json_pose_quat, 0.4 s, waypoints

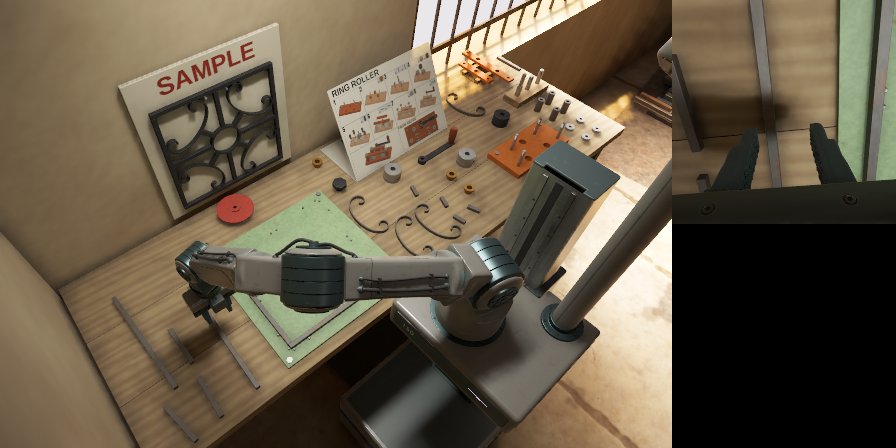R 471 -410 74, -1 1 -100, -100 3 1, 44. Base. Camera 612 192 1134, -40 -47 -79, -76 65 0
{"arm": {"position": [0.471, -0.410, 0.074], "rotation": [0.001, 0.697, -0.717, -0.004], "gripper": 0.044}, "base": [0.000, 0.000, 0.000]}

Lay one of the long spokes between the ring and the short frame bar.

{"arm": {"position": [0.582, -0.409, 0.074], "rotation": [0.000, 0.698, -0.717, -0.002]}}
